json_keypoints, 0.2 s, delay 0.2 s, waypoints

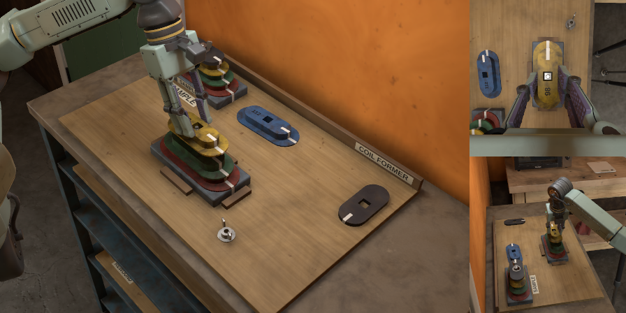R 607 -126 127, -14 -36 -92, -93 37 0, 35. Base. Camera -14 -510 739, 65 32 -69, 44 -90 0
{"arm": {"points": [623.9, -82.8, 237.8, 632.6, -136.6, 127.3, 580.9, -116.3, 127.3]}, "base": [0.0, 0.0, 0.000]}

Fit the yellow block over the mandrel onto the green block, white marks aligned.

{"arm": {"points": [623.0, -82.5, 217.4, 628.5, -134.1, 106.8, 585.5, -118.1, 106.7]}, "base": [0.0, 0.1, 0.000]}
